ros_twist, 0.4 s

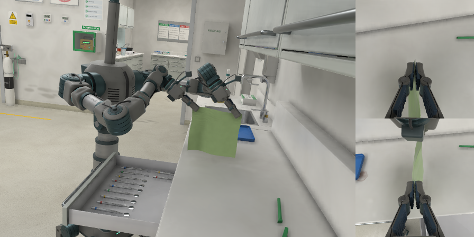R 477 97 322, 72 37 -58, 46 -89 0, 2. L 646 160 322, 66 20 -72, 29 -96 0, 2. Base. Camera 1145 -945 609, -57 78 -27, 79 61 9

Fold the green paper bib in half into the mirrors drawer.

right_twist: {linear: {x: 0.001, y: 0.006, z: -0.002}, angular: {x: -0.01, y: 0.00, z: 0.00}}
right_gripper: {position: 0.003}
left_twist: {linear: {x: 0.001, y: 0.007, z: -0.001}, angular: {x: -0.01, y: 0.00, z: 0.00}}
left_gripper: {position: 0.005}
cmd_vel: {linear: {x: -0.012, y: -0.017}, angular: {z: 0.006}}
